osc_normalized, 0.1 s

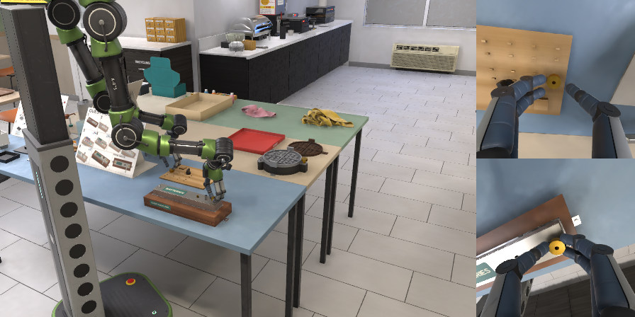R 383 -332 91, 0 0 -100, 7 -100 0, 16, tips 0 -17 145, 12 15 146, -12 17 145. L 442 146 45, 0 0 -100, -40 91 0, 30, tips 0 24 145, 12 -23 147, -12 -23 147. Base. Camera -406 -1579 902, 54 74 -40, 80 -60 -2

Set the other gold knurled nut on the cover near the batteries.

[0.000, 0.000, 0.000, 0.000, 0.000, 0.000, 0.98, 0.000, 0.000, 0.000, 0.000, 0.000, 0.000, 0.000, 0.000, 0.000, -0.002, -0.005, -0.019, -0.012, 0.005, 0.008, 0.52, 0.000, 0.000, 0.000, 0.000, 0.000, 0.000, 0.000, 0.000, 0.000, 0.000, 0.000, 0.000]
